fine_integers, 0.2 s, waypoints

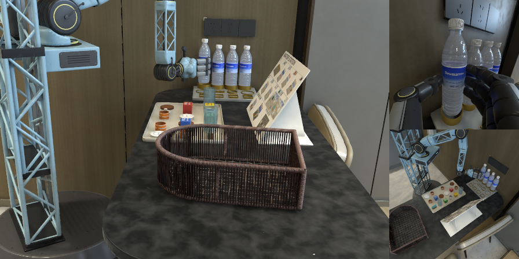R 790 130 141, 94 35 0, 35 -94 0, 45, tips 0 -36 175, 30 33 178, 0 33 178, -30 33 178. Base. Camera -353 -1631 523, 50 80 -33, 85 -53 2
79021,12958,14123,-20293,-3659,-20302,4548,0,-3583,17496,3034,3283,17775,0,3295,17762,-3034,3299,17768,0,0,0

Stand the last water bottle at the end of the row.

79124,13004,13714,-20200,-3642,-20383,3087,0,-1280,16746,3034,2079,17482,0,2102,17471,-3034,2013,17468,-18,0,0
